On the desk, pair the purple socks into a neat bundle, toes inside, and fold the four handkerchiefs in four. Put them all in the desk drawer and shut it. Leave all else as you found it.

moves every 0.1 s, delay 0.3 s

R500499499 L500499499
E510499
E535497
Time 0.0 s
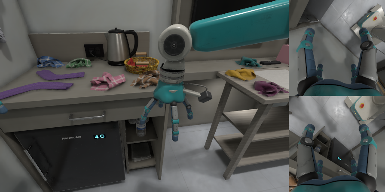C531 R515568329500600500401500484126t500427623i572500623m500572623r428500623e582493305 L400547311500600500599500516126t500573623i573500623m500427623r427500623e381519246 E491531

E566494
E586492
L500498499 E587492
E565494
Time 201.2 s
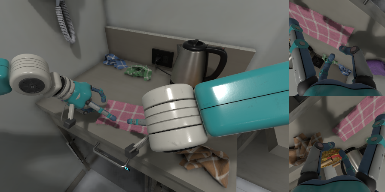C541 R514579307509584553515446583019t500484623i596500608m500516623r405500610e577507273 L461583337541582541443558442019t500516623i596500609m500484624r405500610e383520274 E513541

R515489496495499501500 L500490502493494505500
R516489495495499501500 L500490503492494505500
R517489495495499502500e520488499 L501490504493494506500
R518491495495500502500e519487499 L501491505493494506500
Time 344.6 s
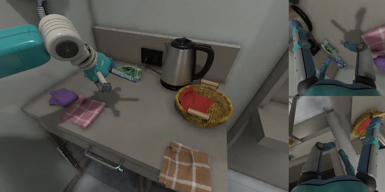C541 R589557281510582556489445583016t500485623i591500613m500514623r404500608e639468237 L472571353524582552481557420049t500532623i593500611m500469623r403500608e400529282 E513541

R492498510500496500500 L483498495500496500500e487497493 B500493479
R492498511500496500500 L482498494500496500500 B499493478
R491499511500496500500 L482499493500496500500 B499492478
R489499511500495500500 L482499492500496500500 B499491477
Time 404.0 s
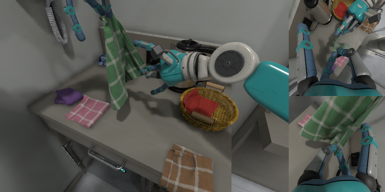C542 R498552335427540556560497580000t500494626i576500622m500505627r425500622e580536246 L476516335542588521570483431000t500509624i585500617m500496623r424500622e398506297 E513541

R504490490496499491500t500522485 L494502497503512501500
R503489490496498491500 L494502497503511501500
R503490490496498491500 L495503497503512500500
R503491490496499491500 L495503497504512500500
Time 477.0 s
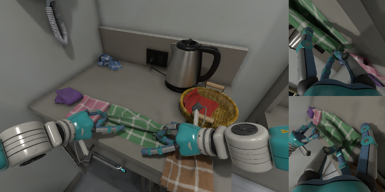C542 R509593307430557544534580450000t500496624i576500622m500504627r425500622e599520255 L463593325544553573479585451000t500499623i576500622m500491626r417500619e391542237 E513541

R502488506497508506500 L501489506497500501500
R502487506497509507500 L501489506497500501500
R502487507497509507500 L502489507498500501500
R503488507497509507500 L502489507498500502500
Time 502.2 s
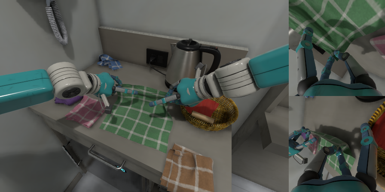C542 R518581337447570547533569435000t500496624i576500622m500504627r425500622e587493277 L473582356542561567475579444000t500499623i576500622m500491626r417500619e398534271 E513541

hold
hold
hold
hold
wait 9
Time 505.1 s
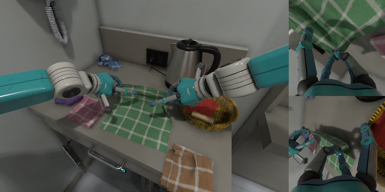C542 R518581337447570547533569435000t500496624i576500622m500504627r425500622e587493277 L473582356542561567475579444000t500499623i576500622m500491626r417500619e398534271 E513541

R495504487508500497500 L495503484502499499500
R495504485508500497500 L495503483502499499500
R495504484505499498500 L495503483502499499500
R495505485 L495504483502500499500
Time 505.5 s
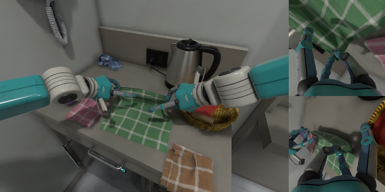C542 R517582334449569551536571440000t500496624i576500622m500504627r425500622e590498274 L472582352541560568475580445000t500499623i576500622m500491626r417500619e397536266 E513541

R494505485 L494505483502500499500
R494505484 L493506484
R495505484499500500500 L494506483502500499500
R495505485498500501500e501509494 L495506483
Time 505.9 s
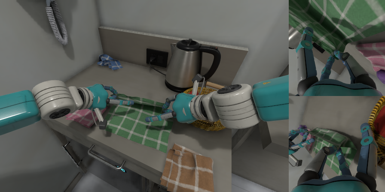C542 R514585327450566557539575447000t500496624i576500622m500504627r425500622e592504270 L469585344541557571477582447000t500499623i576500622m500491626r417500619e395539258 E513541

R494506484497500501500e501508494 L495506483501500499500
R495505485495500502500 L494505484502500499500
R495505485495500502500 L494505485
R496504487495500502500 L495504486501500500500
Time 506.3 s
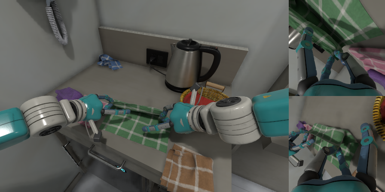C542 R512588320450566556539575446000t500496624i576500622m500504627r425500622e592508268 L466588337542555572478583449000t500499623i576500622m500491626r417500619e394541249 E513541

R497503490496500502500 L497503489501500499500
R498502493497500501500 L497503492
L498501496501500500500
R499499499
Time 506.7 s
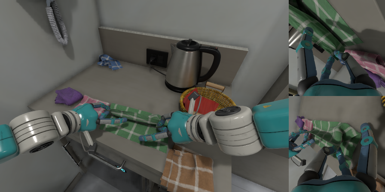C542 R510591313448569551537571440000t500496624i576500622m500504627r425500622e593510267 L464591330542554573479584450000t500499623i576500622m500491626r417500619e393542241 E513541

hold
L500499499
hold
hold
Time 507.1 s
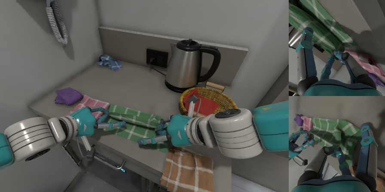C542 R509592312448570549536570438000t500496624i576500622m500504627r425500622e592510267 L463592328542552574479585451000t500499623i576500622m500491626r417500619e393543238 E513541

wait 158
Re497496504
R499498499e493489510
Re489484514
R499499500500500501500e487482515
Re485482514
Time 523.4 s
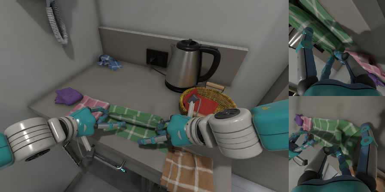C542 R509592312448570549536570438000t500496624i576500622m500504627r425500622e592509268 L463592328542553574479585451000t500499623i576500622m500491626r417500619e393543238 E513541

Re484482513
R500498499e481482513
Re480483512
R499498499e478484511
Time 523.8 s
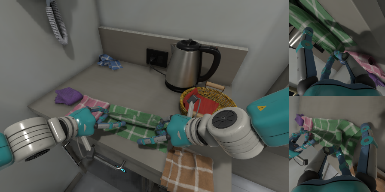C542 R509592312447570549536570438000t500496624i576500622m500504627r425500622e586501274 L463592328542553574479585451000t500499623i576500622m500491626r417500619e393543238 E513541

R499498500500500500500e478485509
R501496502501498501500e490491505 L500498500
R502493504502495501500 L500498501
R503491506503492502500 L501497501499500500500
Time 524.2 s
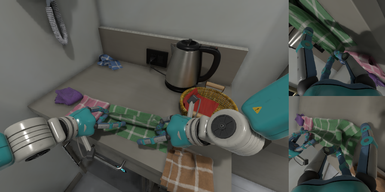C542 R509592312447570549536570439000t500496624i576500622m500504627r425500622e578494279 L464592328542553574479585451000t500499623i576500622m500491626r417500619e393543238 E513541

R503489508504490502500 L501496501
R504489508504488501500 L500496501
R503489507505487500500 L500496502499500501500
R503490506505487500500 L501496502
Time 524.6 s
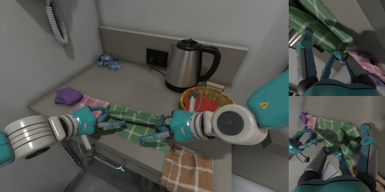C542 R510589313443567547539573443000t500496624i576500622m500504627r425500622e578491280 L464591329542553573479585451000t500499623i576500622m500491626r417500619e393542239 E513541

R502490505505487499500 L501496502e497497506
R501491503505487498500 L500496501
R501493503506487496500 L500496501499500500500
R503494504506488495500e522534474 L501497501
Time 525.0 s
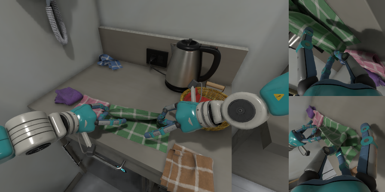C542 R511585317433564538549576458000t500496624i576500622m500504627r425500622e587493277 L464590329542554573479584450000t500499623i576500622m500491626r417500619e392542241 E513541

R504494504506488494500e515530477 L501496502
R504495503505488494500e505515489 L500496502499500500500
R500494502505488494500e499505498 L500496502
R499496501505488494500 L500497502
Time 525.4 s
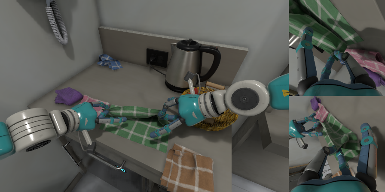C542 R512583318431565530560576475000t500496624i576500622m500504627r425500622e596503269 L464589330542555572479583449000t500499623i576500622m500491626r417500619e391541243 E513541

R500496502506489494500 L501496501499500501500
R500496501506490494500 L501496501
R499496501506490493500 L501496501
R499497500507490492500 L500496502499500500500
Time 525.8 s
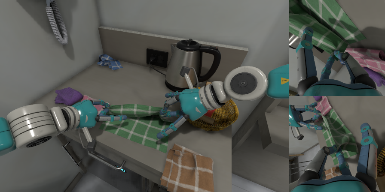C542 R513581319432570523570571493000t500496624i576500622m500504627r425500622e597507266 L465588331542556572478583448000t500499623i576500622m500491626r417500619e391540245 E513541

R499497500507490492500 L500496502
R499497500507490493500 L501496501
R499497500507490493500 L501497501499500501500
R499497500507490492500 L500496502
